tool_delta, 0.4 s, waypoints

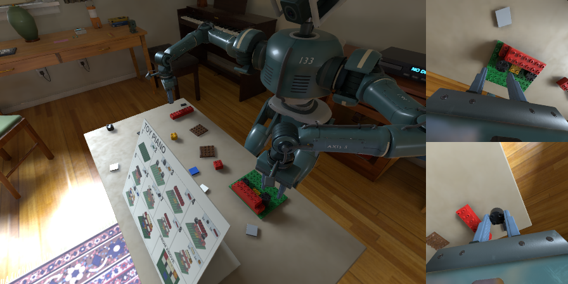R -246 570 996, -1 100 0, -35 0 94, 30. L 163 550 392, 0 100 0, -74 0 67, 43. Base. Camera 633, -2 66 75, 100 4 0

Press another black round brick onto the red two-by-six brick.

R475395480500500428488 L446448465500499430535 B500500500
